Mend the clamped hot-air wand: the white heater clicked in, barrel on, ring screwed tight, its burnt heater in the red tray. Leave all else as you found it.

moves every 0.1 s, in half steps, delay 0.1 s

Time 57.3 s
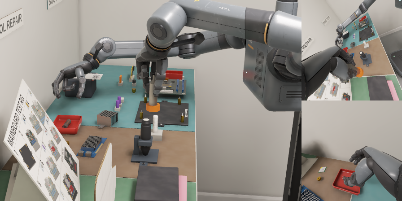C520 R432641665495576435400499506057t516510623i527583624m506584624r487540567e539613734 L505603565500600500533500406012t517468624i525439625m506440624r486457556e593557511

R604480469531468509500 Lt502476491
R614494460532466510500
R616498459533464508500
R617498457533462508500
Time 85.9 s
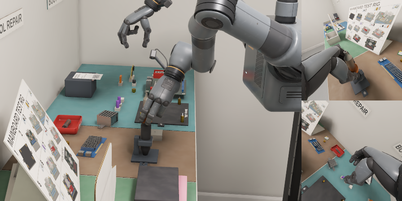C520 R488602689500600500401500485048t517515624i526579624m506579624r487540566e573568756 L501639607464593508522500598028t517476623i526430624m506432624r486457556e539547555

Lt500501500i500501500m500501500
L500498500500498500500i500499500m500499500
L500500500500496500500t500501500i500499500m500499500
L500500500500492500500t500501500i500498500m500498500
L500500500500488500500t500502500i500497500m500497500
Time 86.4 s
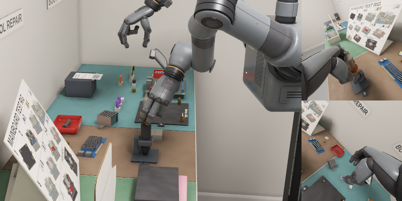C520 R488602689500600500401500485048t517515624i526579624m506579624r487540566e573568756 L501639607463593508520500598033t516478624i526428625m506430625r486457556e539547555

L501500503500474500500t500507500i501493500m500492500r500501504
L500500504500456500500t500506500i500495500m500494500r500502506
L500500504500432500500t500504500r500502507
L498500506500406500500r500501505e472524556
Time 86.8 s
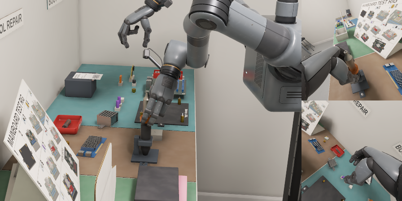C520 R488602689500600500401500485048t517515624i526579624m506579624r487540566e573568756 L501639607462593498494500600045t516484624i526422625m506423625r487459561e536549560

L498500506500392500500r500500504
L498500506500388500500e478534541
L496502505501388498500r500500502
L495502502501388498500e487532512
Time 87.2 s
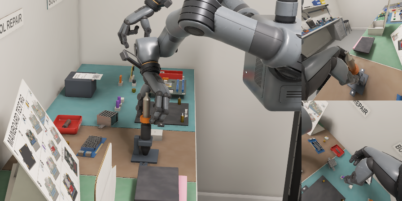C520 R488603689500600500401500485048t517515624i526579624m506579624r487540566e573568756 L501639608475593471423500564046t516485624i526422625m506423625r487459566e531555570

L494500500500388500500
L494500500500388500500e497520480
L493500497502388501500
L491500496502388501500
